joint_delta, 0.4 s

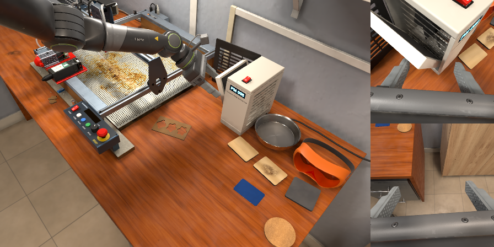R joints 3 24 102 55 -67 135, 517 -249 230, 52 51 -68, 73 -68 5, 110. L joints 14 42 45 -91 34 -61, 571 589 145, 75 -6 -66, -9 -100 -1, 75. Torso joints 888. Camera 477 -111 704, -1 68 -73, 100 3 2

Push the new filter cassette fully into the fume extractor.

L499488538437495568499
